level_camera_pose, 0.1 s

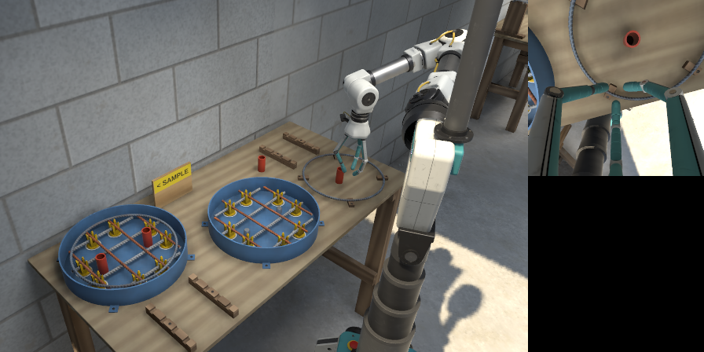R 340 956 1415, 0 100 0, 100 0 1, 27, tips 0 -20 199, 18 10 200, -17 10 199. Base. Camera 1073, 2 57 82, 100 -4 0
R585739604500600500600500501027t500500500i500500500m500500500 B500500500

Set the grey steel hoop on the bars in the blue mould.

R597740608500600500598500482028i499500500
